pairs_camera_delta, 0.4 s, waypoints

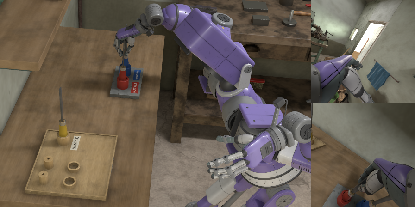R -136 -214 2039, -14 77 63, -98 -18 0, 3, tips 14 36 125, 24 53 125, 6 55 125, -10 43 56. L 154 123 1216, -91 11 39, 28 -52 81, 96, tips 15 12 123, 21 -106 124, 4 -106 125, -13 -107 122. Base. Camera 1291, 6 -79 -61

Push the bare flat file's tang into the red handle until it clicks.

R: position x=+0 y=+1 z=+1 grip=+14 thumb thumb_x=+0 thumb_y=-8 thumb_z=+0 index index_x=+0 index_y=+10 index_z=+0 middle middle_x=+0 middle_y=+9 middle_z=+0 ring ring_x=+0 ring_y=-1 ring_z=+3 | L: position x=+0 y=+0 z=+0
